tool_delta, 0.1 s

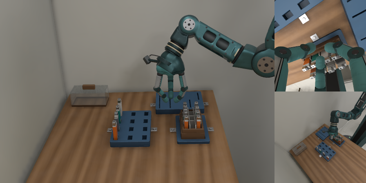R 82 572 1119, -1 100 -4, 90 3 44, 21, tips 0 -19 152, 16 9 152, -17 10 153. Base. Camera 686, -2 44 90, 100 6 0

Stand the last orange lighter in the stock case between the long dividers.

R502446499499501500501t500500500i500500500m500500500 B500500500
